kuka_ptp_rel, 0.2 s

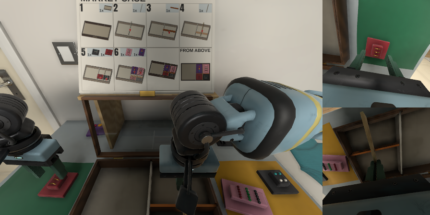R joints 134 24 -86 120 -78 92 -84, 388 -52 93, 0 0 -100, -1 100 0, 5. L joints 133 69 -90 123 -83 95 -128, 428 322 69, 0 1 -100, 5 100 1, 60. Torso joints 292. Base. Head 0 32. Camera 238 0 414, 85 0 -53, 0 -100 0

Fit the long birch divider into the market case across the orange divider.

R: PTP_REL {A1 -0.89, A2 -0.19, A3 -0.76, A4 0.15, A5 -1.27, A6 -0.58, A7 0.19}
R: GRIP(0.0)
L: PTP_REL {A1 -0.02, A2 0.06, A3 -0.01, A4 -0.02, A5 -0.01, A6 -0.03, A7 -0.08}
